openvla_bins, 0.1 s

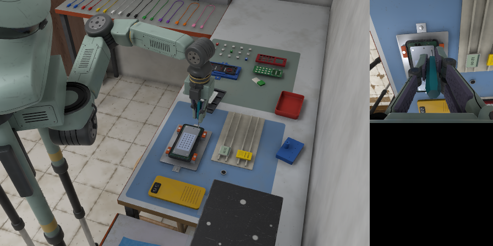R 47 -29 1223, 1 72 69, 92 27 -29, 12. Base. Camera 926, -1 -73 -69

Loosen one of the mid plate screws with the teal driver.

128 128 128 129 157 156 1 128 128 128
